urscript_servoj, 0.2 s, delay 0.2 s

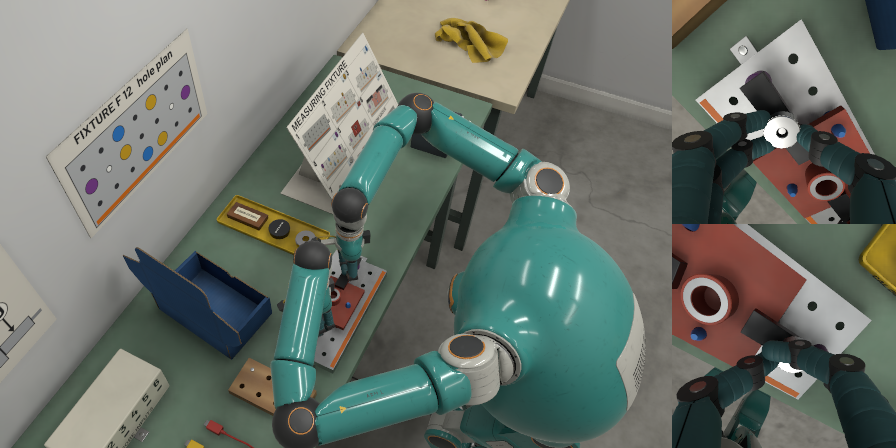R joints 130 36 -81 100 107 -85 144, 417 51 77, 0 0 -100, 60 -80 0, 3, tips 0 -12 143, 12 -9 136, -12 24 148. L joints 95 73 -47 122 100 -103 -144, 423 202 75, 0 0 -100, 80 -60 0, 18, tips 0 18 144, 12 -19 146, -12 -15 145. Torso joints 387. Base. Camera 81 766 1272, 28 -54 -79, -89 -45 -1
servoj([2.2667, 0.6323, -1.4145, 1.7433, 1.8594, -1.4891, 2.5140]) # right
rq_move(249) # right
set_thumb([0.000, -0.012, 0.143]) # right
set_index([0.012, -0.009, 0.136]) # right
set_middle([-0.012, 0.024, 0.148]) # right
servoj([1.6590, 1.2721, -0.8221, 2.1341, 1.7398, -1.8049, -2.5206]) # left
rq_move(219) # left
set_thumb([0.000, 0.018, 0.144]) # left
set_index([0.012, -0.019, 0.146]) # left
set_middle([-0.012, -0.015, 0.145]) # left
set_torso([0.387])
set_base([0.000, 0.000, 0.0000])

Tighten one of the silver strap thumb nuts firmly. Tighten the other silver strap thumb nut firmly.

servoj([2.2655, 0.6391, -1.4151, 1.7328, 1.8603, -1.4989, 2.5053]) # right
rq_move(232) # right
set_thumb([0.000, -0.017, 0.144]) # right
set_index([0.012, -0.004, 0.137]) # right
set_middle([-0.012, 0.029, 0.148]) # right
servoj([1.6433, 1.2681, -0.8026, 2.1318, 1.7273, -1.8211, -2.8035]) # left
rq_move(253) # left
set_thumb([0.000, -0.013, 0.127]) # left
set_index([0.012, 0.009, 0.134]) # left
set_middle([-0.012, 0.004, 0.137]) # left
set_base([0.000, 0.000, -0.0004])
